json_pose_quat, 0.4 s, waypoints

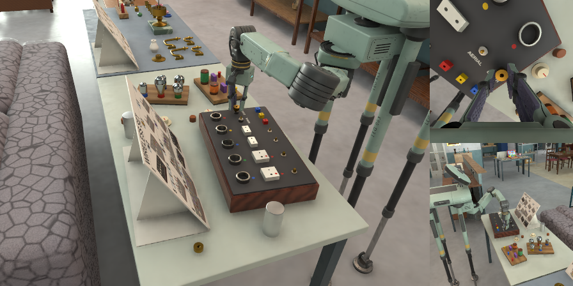R 504 -135 105, 0 0 -100, 69 -72 0, 22. Base. Camera 966 831 727, -29 -75 -60, -94 34 3
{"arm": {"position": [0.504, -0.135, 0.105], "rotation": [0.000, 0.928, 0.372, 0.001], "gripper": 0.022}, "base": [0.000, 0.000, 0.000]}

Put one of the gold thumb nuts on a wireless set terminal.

{"arm": {"position": [0.501, -0.136, 0.103], "rotation": [0.000, 0.928, 0.372, 0.005], "gripper": 0.012}}
